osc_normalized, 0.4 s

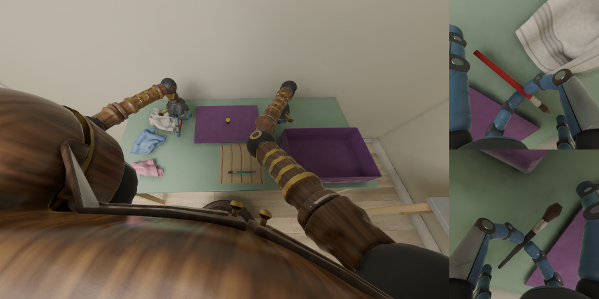R 801 -111 843, 0 0 -100, 5 100 0, 8, tips 0 -14 163, 121 0 174, 0 14 163, -121 0 174. L 638 497 841, 0 0 -100, -26 97 0, 7, tips 0 13 163, 132 0 169, 0 -14 163, -121 0 175. Base. Head 17 63. Camera 99 22 1680, 43 13 -89, 29 -96 0

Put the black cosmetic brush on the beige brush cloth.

[-0.233, 0.191, 0.007, 0.003, 0.004, -0.167, 1.00, 0.000, 0.000, 0.000, 0.000, 0.000, 0.000, 0.000, 0.000, 0.000, 0.000, 0.000, 0.000, -0.128, -0.083, 0.010, -0.001, 0.006, -0.067, 1.00, 0.000, 0.000, 0.000, 0.000, 0.000, 0.000, 0.000, 0.000, 0.000, 0.000, 0.000, 0.000, 0.000, 0.000, 0.000, 0.000, 0.000]
